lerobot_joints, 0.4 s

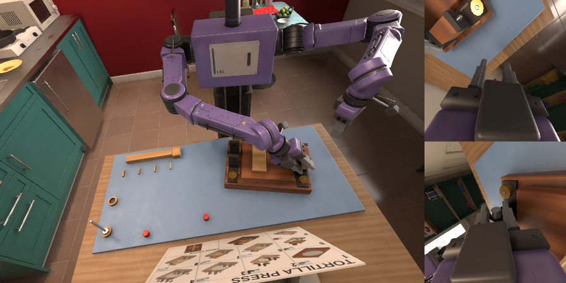R joints 82 0 93 62 87 54 -133, 564 209 107, 11 71 -70, -8 -70 -71, 32. L joints 131 69 56 110 -41 -109 -68, 463 335 169, 0 0 -100, -65 76 0, 38. Torso joints 767. Base. Camera 950 -42 709, -65 -8 -76, -1 100 -9
{"right_j1.pos": 82.2, "right_j2.pos": 0.3, "right_j3.pos": 92.9, "right_j4.pos": 62.2, "right_j5.pos": 86.6, "right_j6.pos": 54.5, "right_j7.pos": -133.2, "right_grip.pos": 34, "left_j1.pos": 131.0, "left_j2.pos": 69.3, "left_j3.pos": 55.5, "left_j4.pos": 109.7, "left_j5.pos": -40.9, "left_j6.pos": -109.1, "left_j7.pos": -67.8, "left_grip.pos": 40, "t1.pos": 766.5, "forward.pos": 0.0, "left.pos": 0.0, "turn_left.pos": 0.0}

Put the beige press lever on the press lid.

{"right_j1.pos": 86.8, "right_j2.pos": 7.5, "right_j3.pos": 91.8, "right_j4.pos": 72.6, "right_j5.pos": 84.5, "right_j6.pos": 57.3, "right_j7.pos": -123.1, "right_grip.pos": 49, "left_j1.pos": 131.1, "left_j2.pos": 69.3, "left_j3.pos": 55.6, "left_j4.pos": 109.9, "left_j5.pos": -40.9, "left_j6.pos": -109.2, "left_j7.pos": -67.6, "left_grip.pos": 40, "t1.pos": 766.6, "forward.pos": 0.0, "left.pos": 0.0, "turn_left.pos": 0.0}
